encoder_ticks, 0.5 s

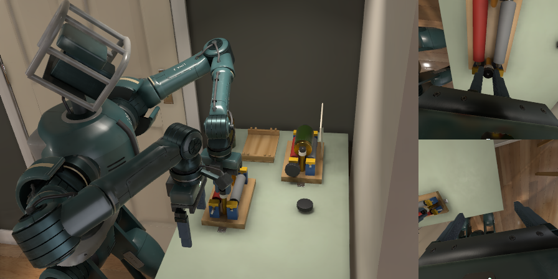R joints 133 51 -108 117 -60 93 -117, 363 -201 270, 0 -1 -100, 0 -100 1, 110. L joints 112 36 -113 124 100 -73 165, 348 112 113, -1 0 -100, 99 -14 -1, 21. Torso joints 383. Base. Camera 635 -919 957, -25 81 -53, 97 23 -9
3556,2624,814,3379,1364,3102,712,110,3318,2454,767,3460,3185,1220,3930,21,383,0,0,2048

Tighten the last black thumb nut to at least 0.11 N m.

3557,2624,814,3379,1365,3103,711,110,3308,2457,780,3460,3179,1208,3630,13,382,0,0,2048
